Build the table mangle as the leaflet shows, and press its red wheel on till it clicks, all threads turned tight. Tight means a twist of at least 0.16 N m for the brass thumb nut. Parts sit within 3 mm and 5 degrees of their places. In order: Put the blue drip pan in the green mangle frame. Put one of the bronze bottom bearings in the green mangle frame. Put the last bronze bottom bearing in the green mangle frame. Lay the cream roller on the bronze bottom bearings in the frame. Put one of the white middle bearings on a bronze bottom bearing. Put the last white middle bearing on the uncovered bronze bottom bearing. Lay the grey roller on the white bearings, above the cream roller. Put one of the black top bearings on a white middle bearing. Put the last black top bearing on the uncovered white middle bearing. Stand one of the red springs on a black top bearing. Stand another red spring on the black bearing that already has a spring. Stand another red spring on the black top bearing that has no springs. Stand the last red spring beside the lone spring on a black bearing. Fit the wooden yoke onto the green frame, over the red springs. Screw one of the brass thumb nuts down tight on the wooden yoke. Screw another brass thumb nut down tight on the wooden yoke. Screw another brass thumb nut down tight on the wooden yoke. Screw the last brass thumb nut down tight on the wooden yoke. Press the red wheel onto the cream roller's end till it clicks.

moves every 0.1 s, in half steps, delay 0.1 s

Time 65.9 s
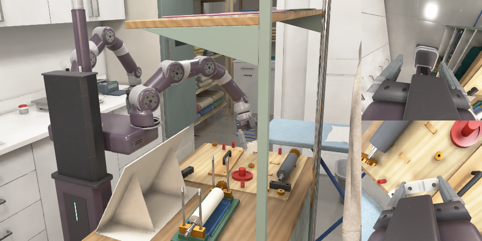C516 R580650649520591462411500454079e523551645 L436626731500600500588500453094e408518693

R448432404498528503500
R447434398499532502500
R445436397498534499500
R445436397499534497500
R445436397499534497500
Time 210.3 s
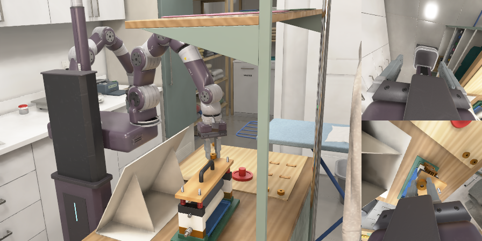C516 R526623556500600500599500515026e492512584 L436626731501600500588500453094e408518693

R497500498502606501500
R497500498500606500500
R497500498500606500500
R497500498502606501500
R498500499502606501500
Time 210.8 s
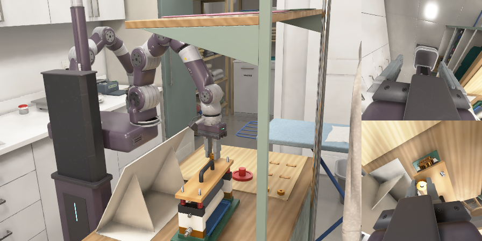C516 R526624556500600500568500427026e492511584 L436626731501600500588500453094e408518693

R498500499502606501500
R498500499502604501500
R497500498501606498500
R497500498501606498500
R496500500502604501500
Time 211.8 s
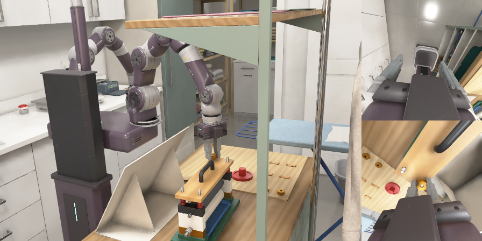C516 R526624556500600500406500465025e492511584 L436626731501600500588500453094e408518693

R498498499503604499500
R498498499501604498500
R498498499500606500500
R498498499503606499500
R498498499501604498500
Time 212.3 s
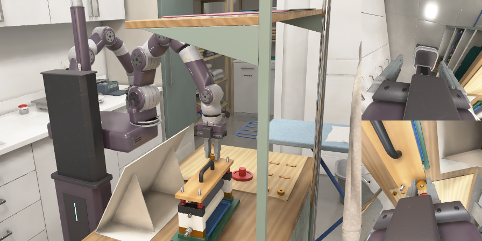C516 R526624556499600500418500558025e492512584 L436626731501600500588500453094e408518693

R498498499500604500500
R498498499502604501500
R498498499503604499500
R498498499503604499500
R498498499503598499500
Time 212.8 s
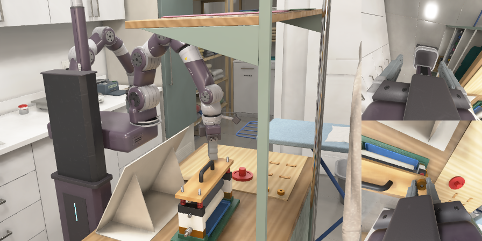C516 R525624556500600500502500600025e492511583 L436626731501600500588500453094e408518693

R498498499503562499500
R498498499500522500512
hold
R497498501503500499500
hold
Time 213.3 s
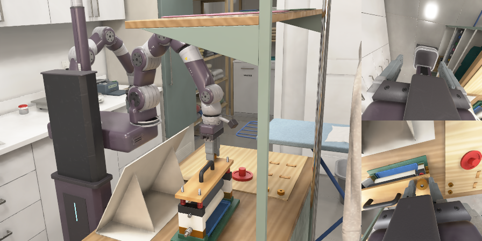C516 R526624556500600499547501588037e492511584 L436626731501600500588500453094e408518693

hold
R497500501
R498502499498492499500
R498502499498454499500
R497498501500412500500
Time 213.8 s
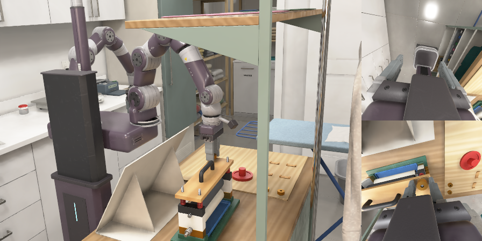C516 R526624556500600500546500589037e492512583 L436626731501600500588500453094e408518693

R497498501500392500500
R498498499498388499500
R498498499498388499500
R497498501498386499500
R497498501500390500500
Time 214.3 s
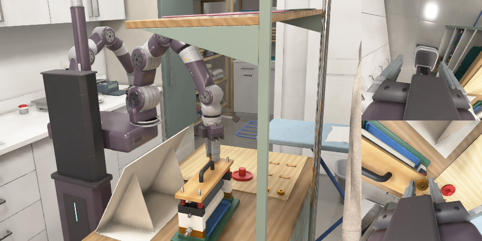C516 R526624556500600500454500589037e492512583 L436626731501600500588500453094e408518693

R497498501500390500500
R497498501500390500500
R497498501498390499500
R498498499498388499500
R497498501500388500500
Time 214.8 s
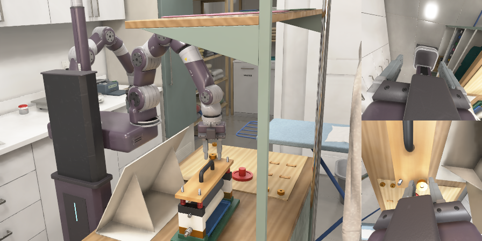C516 R526624556500600500400500506037e492512583 L436626731501600500588500453094e408518693

R497498501500388500500
R498500499498390499500
R498500499498388499500
R497498501498388499500
R497498501498390499500
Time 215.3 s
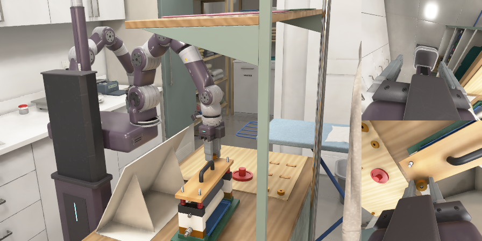C516 R526624556500600500445500416037e492512583 L436626731501600500588500453094e408518693

R497498501497390501500
R498498499497388501500
R498498499500386500500
R497498501500388500500
R497498501498388499500
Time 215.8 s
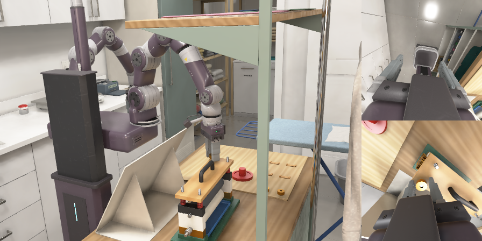C516 R526624556500600500545500411037e492512583 L436626731501600500588500453094e408518693

R497498501498390499500
R497498501498388499500
R498498499498388499500
R498498499498388499500
R497498501498388499500
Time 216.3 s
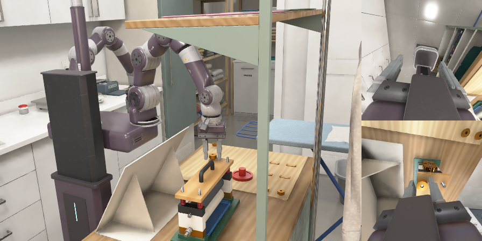C516 R525624556500600500600500494037e492512583 L436626731501600500588500453094e408518693

R497498501500398500500
R497498501500436500500
hold
R497498501500496500500
R498498499500500500463
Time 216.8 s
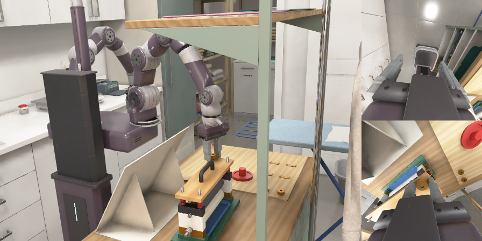C516 R525624556500600500580500561037e492512583 L436626731501600500588500453094e408518693

hold
hold
hold
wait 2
R497498498500546500500
R497498498500594500500
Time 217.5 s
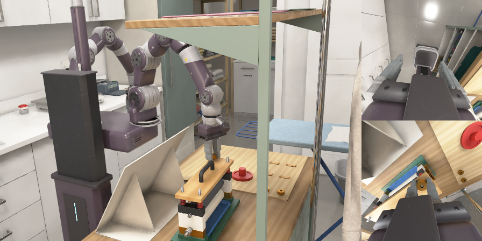C516 R526624556500600501579500561027e492512583 L436626731500600500588500453094e408518693

R497498498500612500500
R497498498500612500500
R497498498502612501500
R497498498502614501500
R498498499502614501500
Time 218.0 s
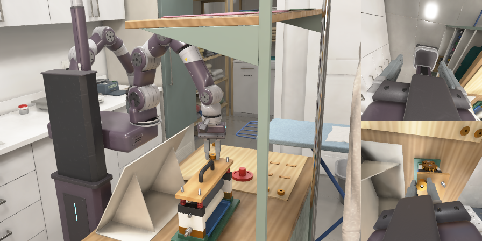C516 R525624556500600500596500471027e492512583 L436626731500600500588500453094e408518693

R498498499500614500500
R498498499502614501500
R498498499503612499500
R498496499501612498500
R498496499503612499500
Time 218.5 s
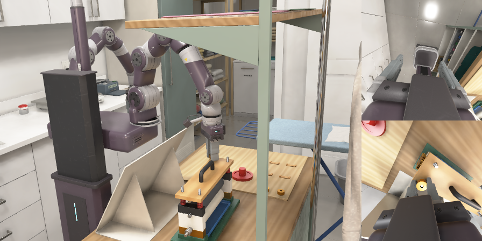C516 R525624556500600500521500402027e492512583 L436626731501600500588500453094e408518693

R498496499503612499500
R497496498503612499500
R498496496503612499500
R498496496503614499500
R498496496501610498500
